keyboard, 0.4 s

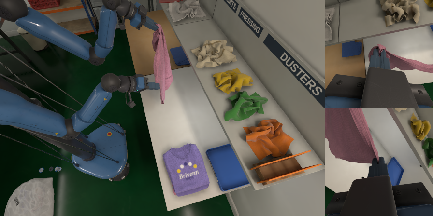R -46 596 479, 78 53 32, 62 -72 -32, 3. L -51 455 741, 75 64 17, -2 27 -96, 4. Base. Camera 1002, -3 86 51, 100 3 0

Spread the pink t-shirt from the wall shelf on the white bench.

R> d5 r31 s6 k7 q2 l2 x3 L> a7 w8 i12 e9 j2 x4
